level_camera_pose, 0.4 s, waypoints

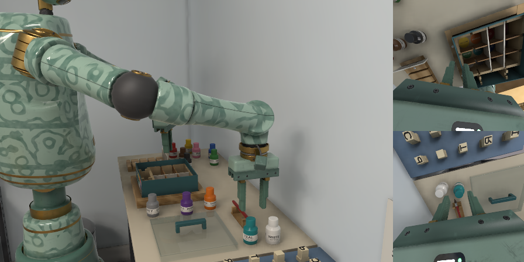R 129 392 837, -1 100 -1, -97 -1 -25, 42. L -109 378 1276, 4 100 0, -27 1 -96, 20. Base. Camera 1299, 0 24 97, 100 2 0
R532598459499600499403499475042 L473594569504600500473501404020 B500500500

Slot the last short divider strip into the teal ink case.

L470595589502600499429500430020
